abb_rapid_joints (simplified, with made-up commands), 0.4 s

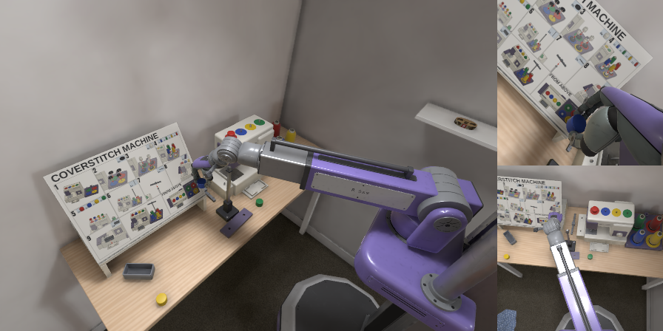R joints -21 88 110 -13 -53 23, 713 231 213, 0 0 -100, 100 4 0, 26, tips 14 27 122, 24 69 123, 6 69 123, -8 28 65, -16 31 57. Torso joints 694. Base. Camera 203 705 921, 41 -63 -66, -79 -61 8
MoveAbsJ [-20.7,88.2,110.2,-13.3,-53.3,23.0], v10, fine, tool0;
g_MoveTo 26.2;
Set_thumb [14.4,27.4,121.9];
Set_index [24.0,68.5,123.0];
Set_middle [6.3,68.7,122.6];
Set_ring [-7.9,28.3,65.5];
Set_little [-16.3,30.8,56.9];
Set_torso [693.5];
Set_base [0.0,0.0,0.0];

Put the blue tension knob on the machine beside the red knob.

MoveAbsJ [-11.9,93.9,102.7,-6.8,-57.4,11.3], v300, fine, tool0;
g_MoveTo 11.4;
Set_thumb [15.3,39.2,118.8];
Set_index [22.4,62.3,121.9];
Set_middle [6.0,63.0,121.4];
Set_ring [-8.1,28.3,63.6];
Set_little [-15.6,30.8,57.8];
Set_base [0.0,0.1,0.0];
